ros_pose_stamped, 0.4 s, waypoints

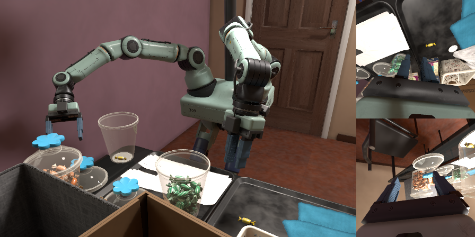R 606 -295 98, 54 54 -64, -71 70 -1, 86. L 537 271 141, 26 -5 -96, 46 89 8, 30. Camera 1146 466 522, -79 -47 -39, -51 86 -1
right_pose: {position: {x: 0.6058, y: -0.2949, z: 0.0981}, orientation: {x: -0.350, y: 0.835, z: 0.161, w: 0.392}}
right_gripper: {position: 0.0859}
left_pose: {position: {x: 0.5366, y: 0.2709, z: 0.1408}, orientation: {x: 0.238, y: 0.962, z: 0.007, w: 0.133}}
left_gripper: {position: 0.0297}

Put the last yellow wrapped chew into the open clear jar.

right_pose: {position: {x: 0.6060, y: -0.2950, z: 0.0980}, orientation: {x: -0.349, y: 0.836, z: 0.161, w: 0.391}}
left_pose: {position: {x: 0.5669, y: 0.3307, z: 0.0830}, orientation: {x: 0.004, y: 0.990, z: 0.000, w: 0.141}}
